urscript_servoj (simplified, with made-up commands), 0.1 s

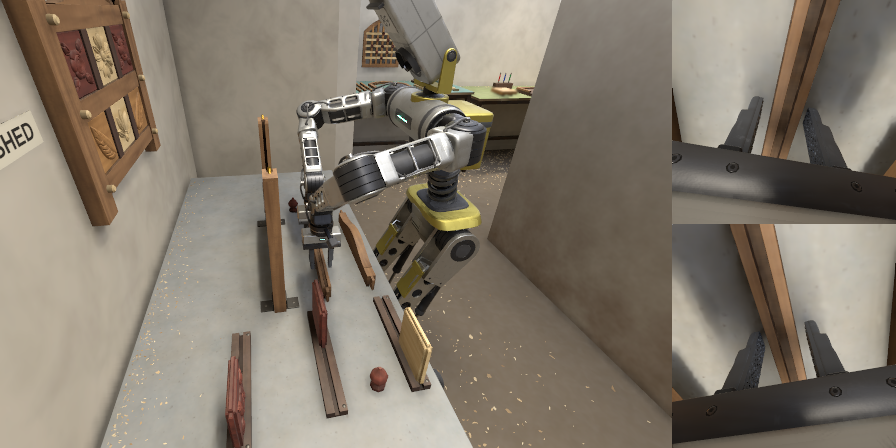R joints 79 17 -117 99 74 -62 0, 359 -39 31, 0 0 -100, -100 2 0, 43. L joints 87 24 -127 104 76 -54 -5, 362 100 31, 0 0 -100, 100 -3 0, 43. Torso joints 387. Base. Camera 509 930 695, -19 -83 -53, -98 21 3
right: servoj([1.3856, 0.2954, -2.0430, 1.7252, 1.2896, -1.0900, -0.0049])
right: rq_move(155)
left: servoj([1.5180, 0.4179, -2.2204, 1.8237, 1.3178, -0.9400, -0.0929])
left: rq_move(155)
set_torso([0.387])
set_base([0.000, 0.000, 0.0000])

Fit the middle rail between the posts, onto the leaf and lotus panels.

right: servoj([1.3730, 0.2916, -2.0486, 1.7125, 1.2793, -1.0810, -0.0059])
left: servoj([1.4800, 0.4271, -2.1967, 1.8080, 1.2903, -0.9530, -0.1035])
set_base([0.000, 0.000, 0.0001])
